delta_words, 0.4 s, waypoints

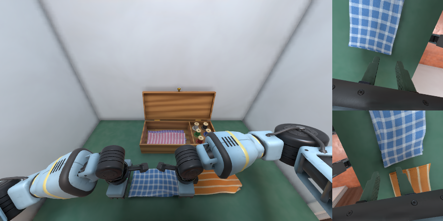R 65 524 163, 0 100 -1, 1 1 100, 34. L -158 522 161, 0 100 0, 0 0 -100, 34. Base. Head 0 38. Camera 609, 0 62 79, 100 0 0

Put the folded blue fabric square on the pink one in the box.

R left 1 down 70 near 4 L down 71 near 5 B500500500 E499500
